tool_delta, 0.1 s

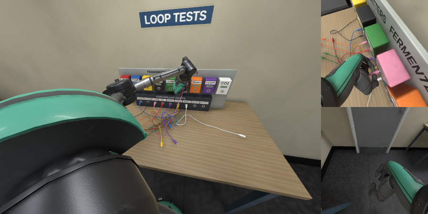R 563 381 -172, 13 89 44, 80 17 -58, 10, tips 18 29 106, 18 65 108, 7 43 74, -10 40 66, -22 39 59. L 126 389 618, 47 82 32, 88 -42 -21, 0, tips 16 -35 106, 18 -56 109, 7 -45 62, -10 -43 56, -22 -42 51. Base. Head 51 37. Camera 558, -4 64 77, 100 6 0

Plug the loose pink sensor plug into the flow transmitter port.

R500500500500500500501t500500500i500500500m500500500r500500500l500500500 L508503499500501500499t505483490i504517488m500501501r500500500l501500501 B500500500
